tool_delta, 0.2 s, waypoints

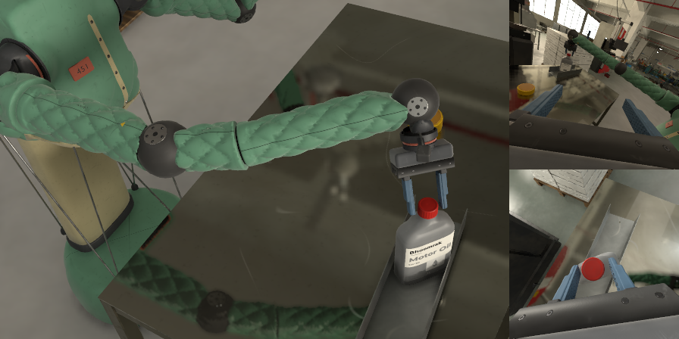R 214 1055 844, 8 87 -49, -99 0 -17, 52. L -49 904 1629, 1 13 -99, -98 -17 -3, 110. Camera 2141, -9 73 68, 99 12 0

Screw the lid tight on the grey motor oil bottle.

R500500500507500487500 L500499500
